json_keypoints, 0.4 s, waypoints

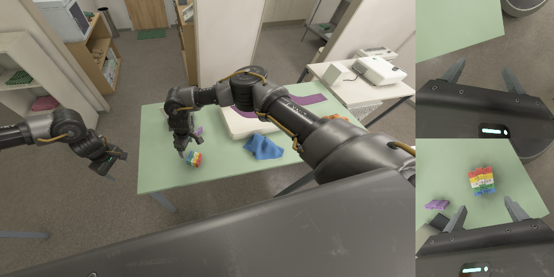R 509 -9 903, 0 0 -100, -84 54 0, 84. L 468 295 919, 0 0 -100, -84 54 0, 84. Base. Head -14 56. Camera 119 -17 1545, 54 -14 -83, -24 -97 0
{"right": {"points": [508.3, -9.3, 1023.2, 552.6, -37.3, 903.3, 465.1, 19.0, 903.0]}, "left": {"points": [468.2, 295.2, 1039.5, 424.0, 322.9, 919.5, 511.8, 267.1, 919.4]}, "base": [0.0, 0.0, 0.000], "head": [-0.246, 0.979]}

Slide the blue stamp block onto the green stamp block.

{"right": {"points": [508.8, -8.7, 1044.3, 552.5, -36.7, 924.2, 465.0, 19.6, 924.3]}, "left": {"points": [468.2, 295.2, 1039.6, 424.1, 322.9, 919.6, 511.9, 267.1, 919.5]}, "head": [-0.243, 0.978]}
